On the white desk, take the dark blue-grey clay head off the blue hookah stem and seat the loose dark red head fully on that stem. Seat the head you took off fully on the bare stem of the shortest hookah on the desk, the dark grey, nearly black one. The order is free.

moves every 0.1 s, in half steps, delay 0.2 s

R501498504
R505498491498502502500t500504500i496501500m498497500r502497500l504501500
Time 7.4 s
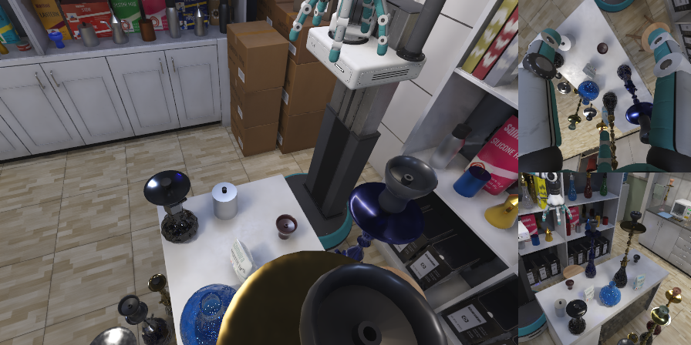C548 R543555391500600500536500407158t500410647i585472647m553573647r447573647l415472647e577483487

R513500470494506501500t500507500i493502500m496494500r504494500l507502500
R522502447490510502500t500510500i491503500m494492500r506492500l509503500
R529504430485512504500t500510500i490503500m494492500r506492500l510503500
R533504418483514503500t500509500i490503500m494492500r506492500l510503500
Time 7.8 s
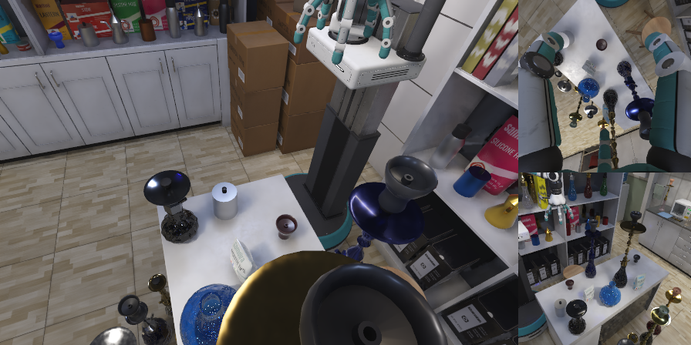C548 R545555385499600496532497405149t500417647i578474647m549567647r451567647l422474647e577484484

R533506414482518501500t500506500i490504500m494491500r506491500l510504500
R534506412480518499500t500505500i490504500m494491500r506491500l510504500
R534506412480518497500t500505500i496501500m498497500r502497500l504501500
R534508412480520497500t500507500i496501500m498497500r502497500l504501500
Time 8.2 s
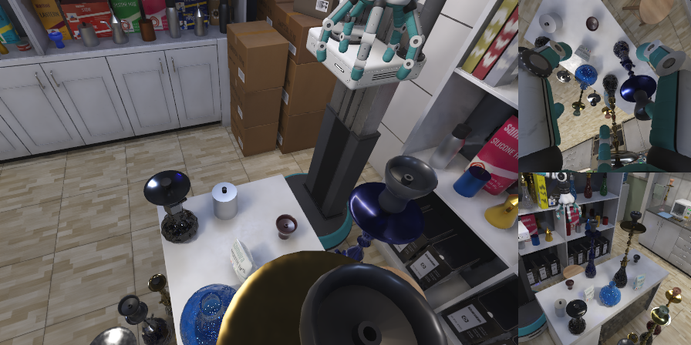C548 R552557365496599484521485403126t500427647i566479647m541556647r459556647l434479647e577487475

R534510412478520497500t500500501i494502500m496495500r504495500l506502500
R534510412479520495500t500513501i474509498m484478498r516478498l526508498
R534512412479520493500t500499500i499500500m499500500r501500500l501500500
R531518416479520493500t500501499m503504500r497504500
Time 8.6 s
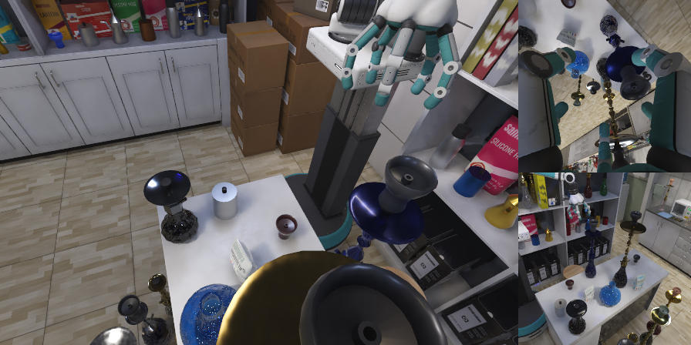C548 R560559345496596471506472404109t500433648i557482647m535548647r465548647l443481647e577491464

R528522421481518493500t500500499i510497500m506508500r494508500l490497500
R522526439485514494500t500501499i506498499m504505499r497505499l494498499
R515528458
R507520479m501502500r499502500
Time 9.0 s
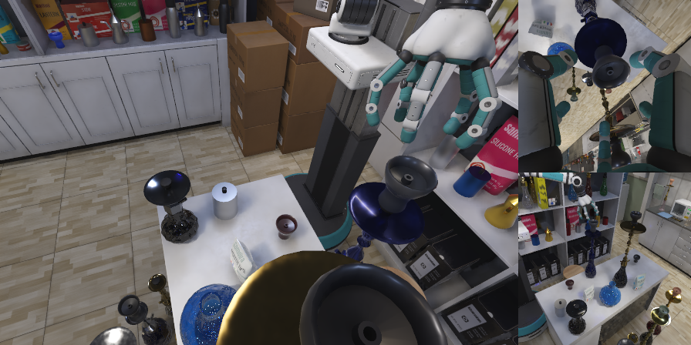C548 R566564327496592461492460409111t500436647i560481647m537551647r463551647l440480647e578497454

R501508494498498500500t500499500l499500500
hold
hold
hold
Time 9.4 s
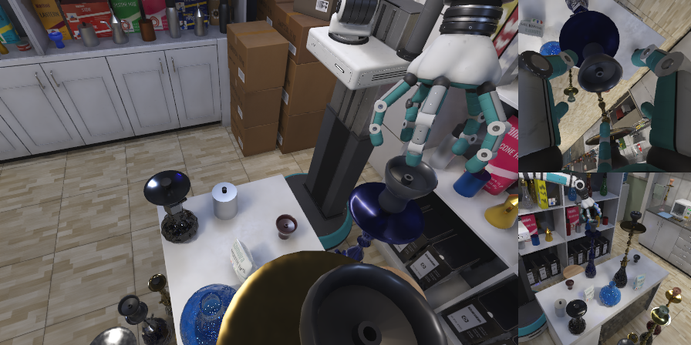C548 R567567324496591459492459409115t500435647i562480646m538553647r462553647l438480646e578499451

hold
hold
R501496506
R501494506
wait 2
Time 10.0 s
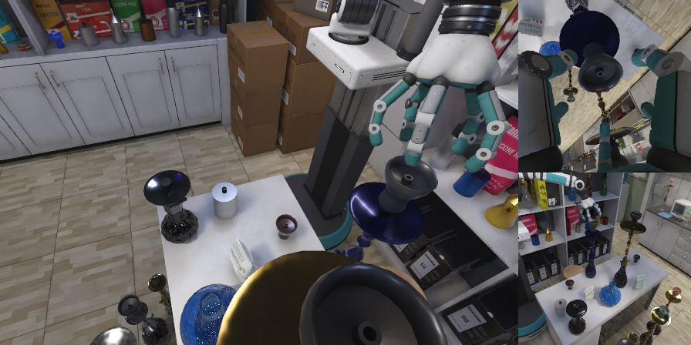C548 R567567324496591459492459409115t500435647i562480646m538553647r462553647l438480646e578499452

R502504502t500501500i499500500l501500500
R501524496t500504500i496501500m498497500r502497500l504501500
R500546490t500508500i493503500m496494500r504494500l507502500
R498562484t500510500i495502500m494492500r506492500l510503500
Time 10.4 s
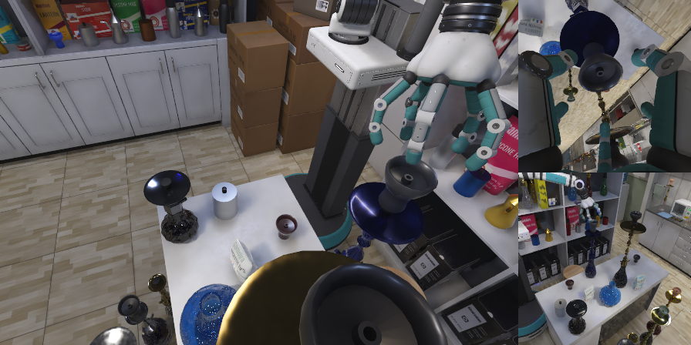C548 R567567324496591459492459409115t500435647i562480646m538553647r462553647l438480646e578499451

R498566484i495502500m497496500r503496500l505502500
R500554490t500503500i495501500m497496500r503496500l505502500
R500538498t500503500i494502500m497495500r503495500l505502500
R501518504t500514497i479507497m487482496r513482496l521507496
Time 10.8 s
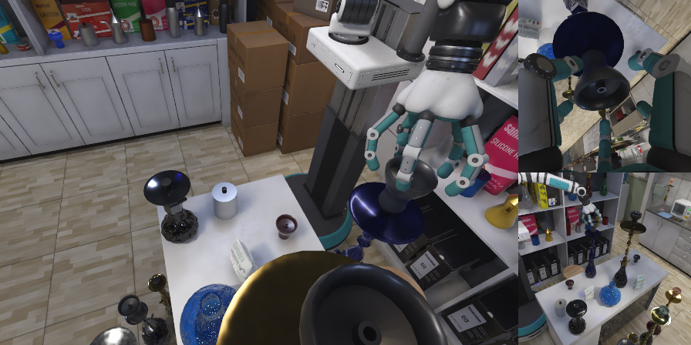C548 R566581320496591460492459409097t500445647i555482646m534547647r467547647l446482646e578504446

R501506504t500501500i498501500m499499500r501499500l501500500
hold
Rm506508501
Rm503504500
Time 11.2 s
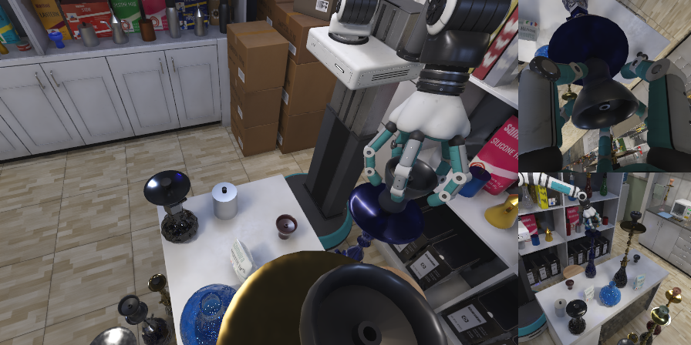C548 R566585320496591459492459409079t500451646i544486646m528538646r473538646l456486645e578504445

R499496504t500502500i498500500m499498500r501498500l502501500
R499492506t500505500i495501500m497496500r503496500l505502500
R501490508t500505500
Rt500505500i496502500m497496500r503496500l505502500
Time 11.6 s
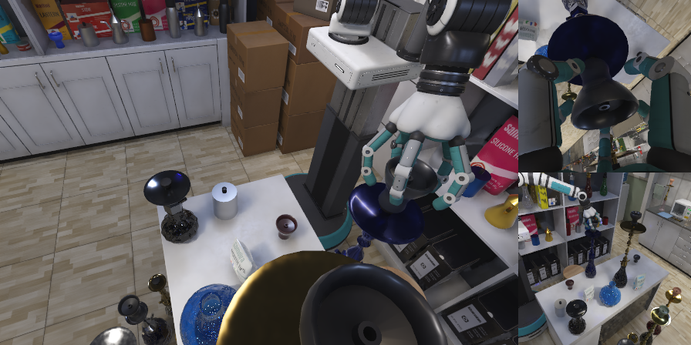C548 R566585320496591459492459409089t500448647i549484646m531543646r470543647l451484646e578504445

Rt500505500i496502500m497496500r503496500l505501500
Rt500505500i496502500m497496500r503496500l505501500
Rt500505500i496501500m497496500r503495500l505501500
Rt500505500i496501500m500501500r503495500l504502500
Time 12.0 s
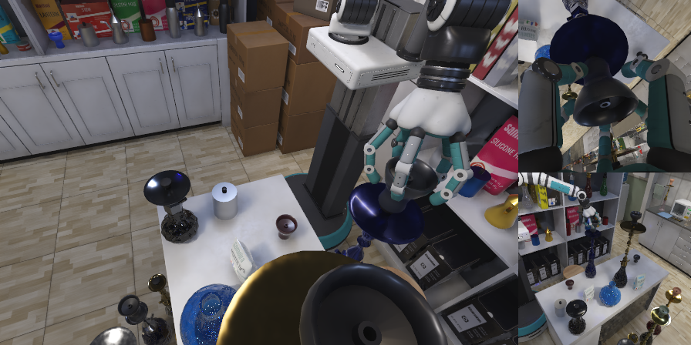C548 R566584320496591459492459409077t500454647i544486646m528538647r473538647l457486646e578504446

Rt500505500i496501500m500501500r503495500l504502500
Rt500505500i496501500m501501500r500500499l504502500
Rt500506500i496501500l504502500
Rt500500499i496501500r499500499l499500500
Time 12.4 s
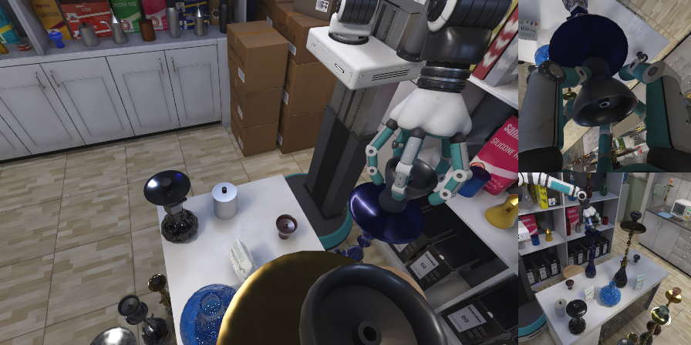C548 R566584320496591459492459409071t500460647i540487646m527538647r475535647l461487647e578504446

Ri496501500
R501492504i496501500r499500500
R499486504t500515495i483506493m488484494r511484494l520506493
R499476504t500529488i466512481m477468484r522469483l538512481
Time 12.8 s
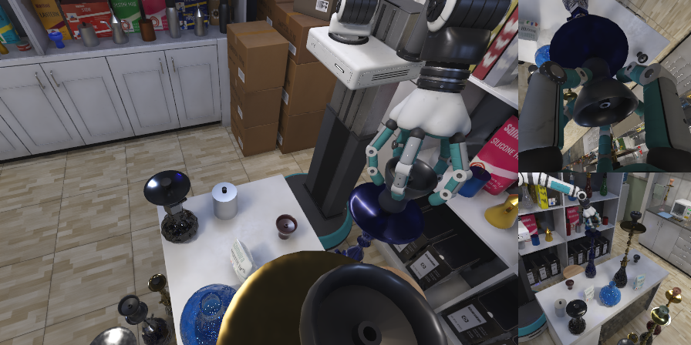C548 R566584320497591459492459409072t500460646i536488647m528538647r474536646l461487647e578504446

R500464502t500537480i455516467m471459472r530460471l548516468
R501464506i456515469l543516471
R501468504r528460472
R502478502t500533482l541514472
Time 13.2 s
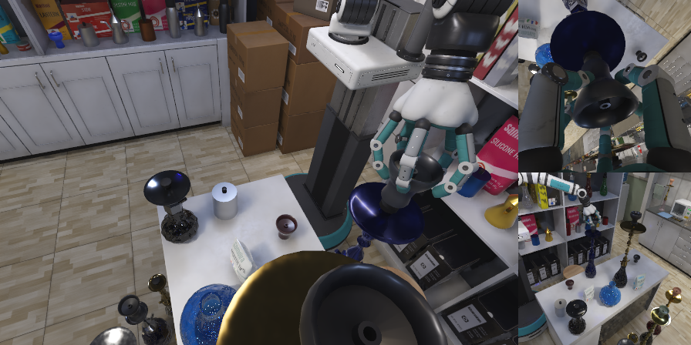C548 R566578320496591459492459409065t500466644i533489646m526536646r477535645l467489645e578503447

Rm471459472r527459472
R501498504
hold
hold
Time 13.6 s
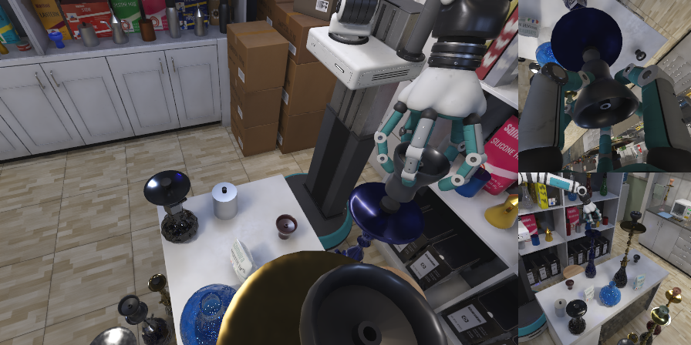C548 R566576320496591459492459409065t500466644i533489646m526536646r476535645l467489645e578503447

hold
R477500515500504500500
R454504525500508500500
R430508536500512500500
R414512543500516500500
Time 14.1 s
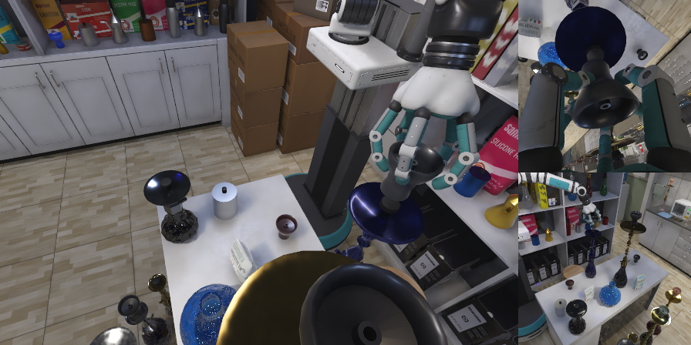C548 R561577322495591459489459409065t500466644i533489646m526536646r476535645l467489645e576501449

R408514545500518500500i458515469m472459472l540515472
R406520546502516500500
R406522546502516500500
R408524545500518500500
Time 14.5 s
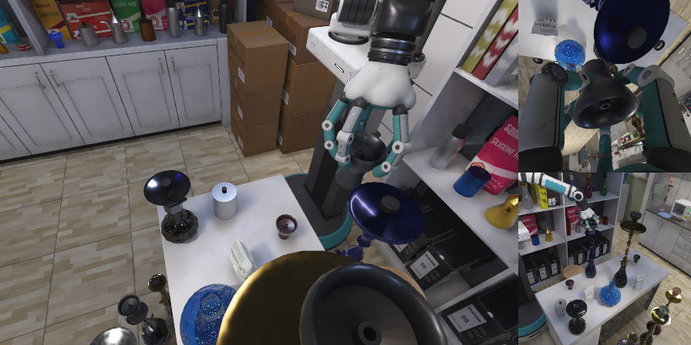C548 R542581331491591461478460411065t500466644i533489646m526536645r476535645l467489645e571499453

R408526545500518500500
R408528547500518500500
R408528547500518500500
R410530545502518500500
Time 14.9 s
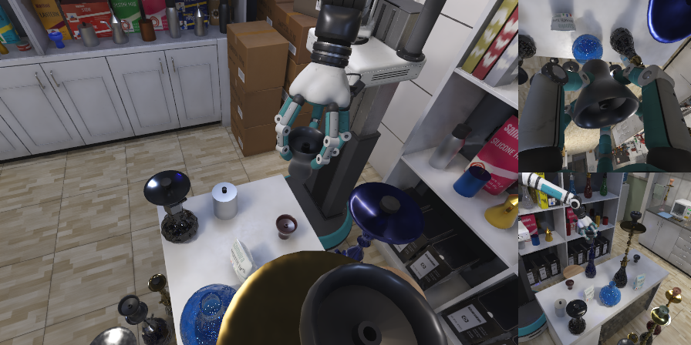C548 R521587340486592462466460415065t500466644i533489645m526536645r476535645l467489645e564498455

R410532543502518500500
R412534543500518502500
R412536545500516502500i458516470l540516472
R412538545500516500500
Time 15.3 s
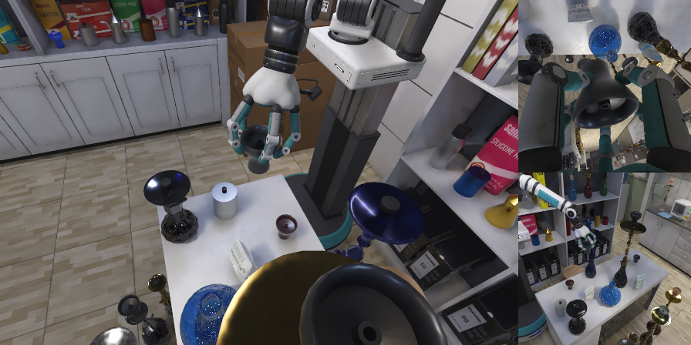C548 R501595349482592465455460420065t500466644i533489645m526536645r476535645l467489645e557500456

R412540543500518500500
R414542543500518500500
R415544541500516500500
R417546542500516500500
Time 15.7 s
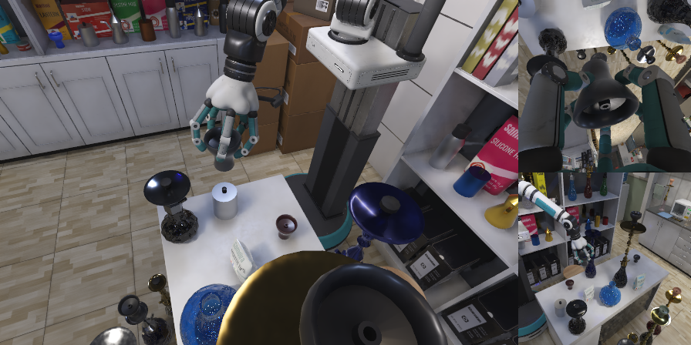C548 R481604358478592468445461426065t500466644i533489646m526536645r476535645l467490645e549505455

R417548542500514502500
R417550542500514502500
R421554540500514500500t501532483m473458472l540517472
R421556538500514500500
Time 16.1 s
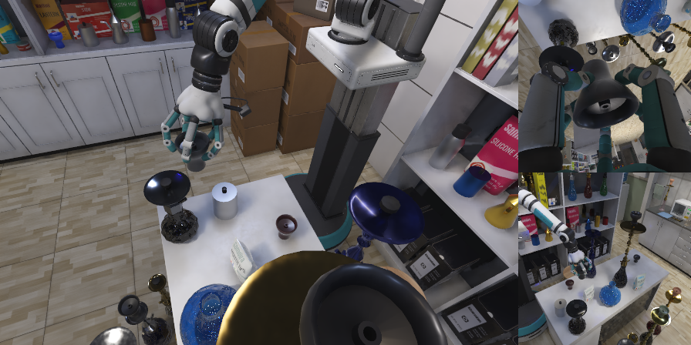C548 R462615366474592471437461432065t500466644i533490645m526536645r476535645l467490645e539512454

R424560537500514500500
R427564537500514500500
R438568533500512502500
R449566529500508502500
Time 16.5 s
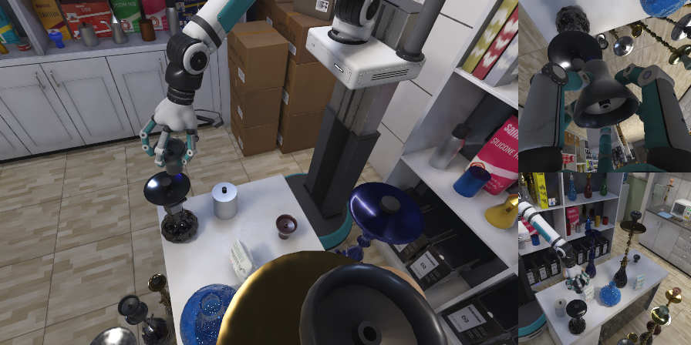C548 R445629374472592474430462439065t500466644i533489646m526536646r477535645l467490645e528523453

R469554517t501532483i458517469m472458471
R484540512498504502500
R497520506
R501504504500500500500
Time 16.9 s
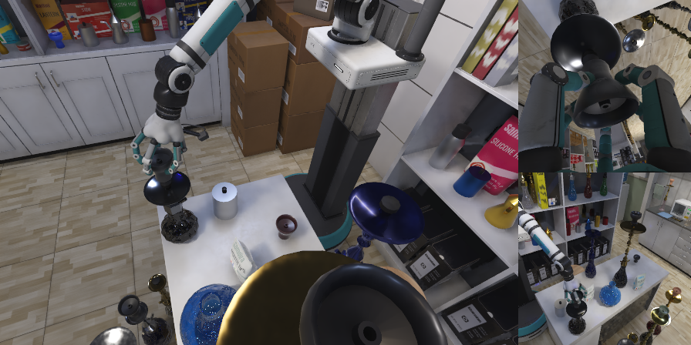C548 R437642378471592475428461443065t500466644i533490645m526536645r477535645l467490645e522532452

hold
hold
hold
R501500504
R501504504
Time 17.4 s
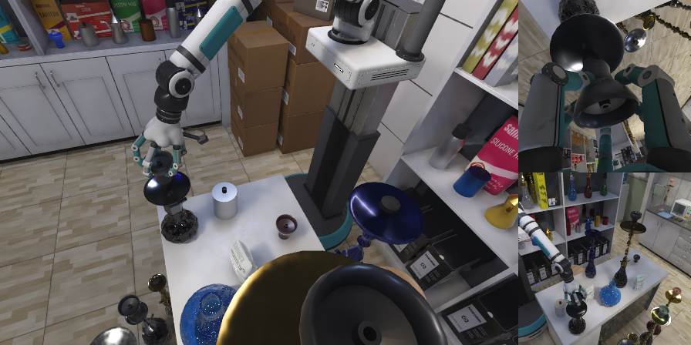C548 R437643378471592475428461442065t500466644i533490645m526536646r477535645l467490645e522533452

R503508505
R503508505502500502500
R503506505t501531483i458518469r526458472l539516473
R502506502
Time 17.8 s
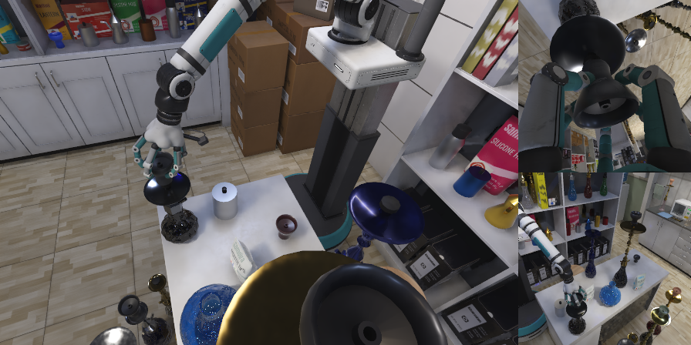C548 R437645378470592475428461442065t500466644i533490645m526536646r477535645l467490645e522534451

R502508502
R501508504
R501508504
R502512502
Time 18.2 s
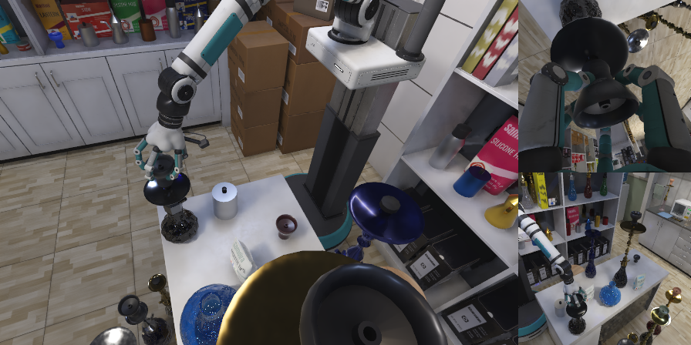C548 R437647378470592476428461442065t500466644i533490645m526536646r476535645l467490645e522535451

R502516502t501531484m472457470
R502520502
R502526502
R502530502t500532483i458512471m472460473r527460473l542512471
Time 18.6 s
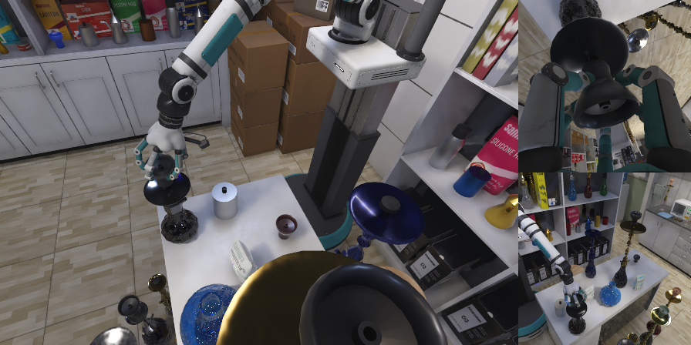C548 R437647378470592475428461442065t500467644i533491645m526537645r476535645l467490645e521536451

R501534504
R500500502
hold
hold
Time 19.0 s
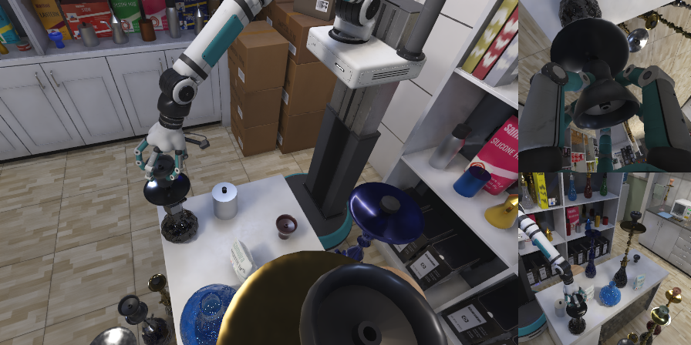C548 R437647378470592476428461442065t500467644i533490645m525537645r476535645l467490645e521536451

hold
hold
hold
Rt500525488i466511480m478468483r522468482l534511480
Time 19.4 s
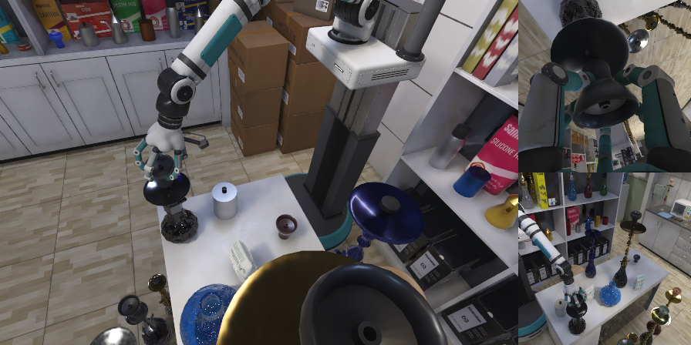C548 R437647378470592476428462442065t500466644i533490645m525537645r476535645l467489645e521536451

R501500504t500509497i487504496m492488497r508488497l513504496
Rt500499500i500500501m500500501r500500501l500500501
hold
Ri500500499m500500499r500500499l500500499
R502500502t500499500i500500499m500500499r500500499l500500499
Rt500497500i502499499m501501499r499501499l498500499
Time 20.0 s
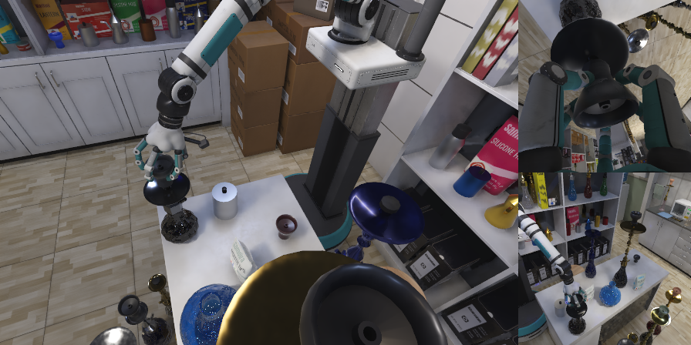C548 R437647378470592476428461442069t500464644i534489646m527539646r475537646l465489646e521536451

Rt500491501i509497500m504505500r496505500l491497500
Rt500484502i515495501m506508501r493508501l484495500
Rt500482502i516495501m508509501r492509501l484495501
Rt500486501i514495501m508509501r492509501l486496501
Rt500489500i512496500m507509500r493509500l489496500
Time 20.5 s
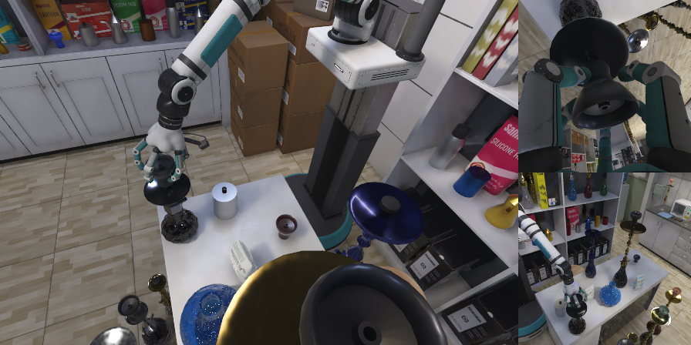C548 R437648378470592476428461442087t500452646i544486646m531544646r470543646l455485646e521536451

R503496505t500490500i511496500m507509500r493509500l489496500
Rm504506500
Rm502503500r498503500
Rm500500499r500499500l498500500
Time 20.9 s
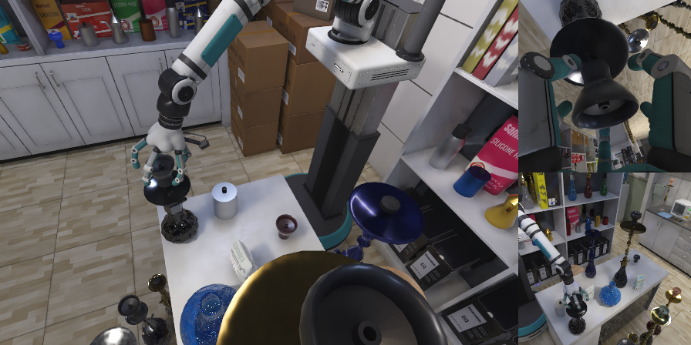C548 R437647378470592476428461442115t500437646i559481647m540555647r461553647l441481647e522535451

Rm499498500r501498500
hold
R503484505m498498500r501499500
R505458507m498498500
R512430512
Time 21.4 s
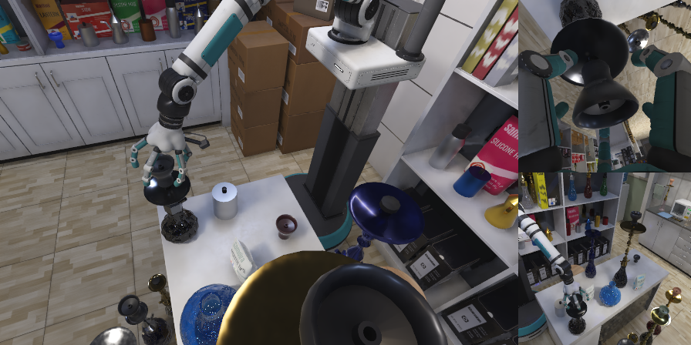C548 R437646378470592476428461442117t500435646i562480647m540555647r461553647l438480647e522534451

R521410519
R540414514500498500500
R563434500500494500500
R585466489500488500500
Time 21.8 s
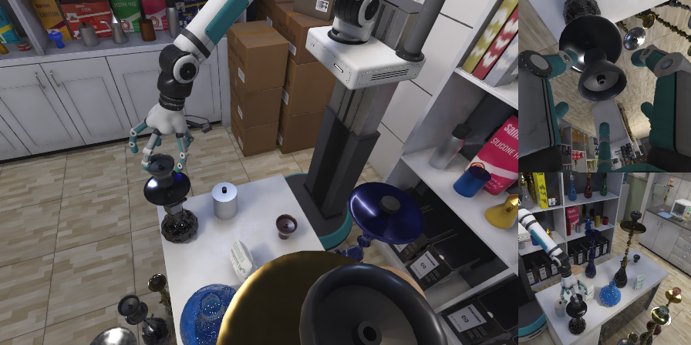C548 R442630381470592475429461442115t500435646i562480647m538553647r461553647l438480647e528521455

R597498485500486500500
R603524490500486498500
R602538493500486498500
R598546497500486500500
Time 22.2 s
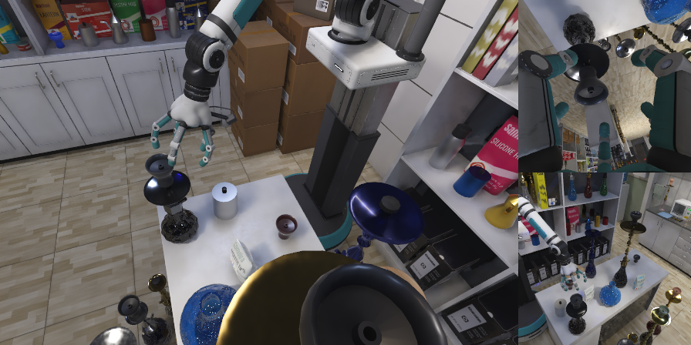C548 R462628377472592472435461435115t500435646i562480647m538553647r461553647l438480647e537512456

R595552500500486500500
R593556502498488500500
R590560506498488500500
R588564507500486500500
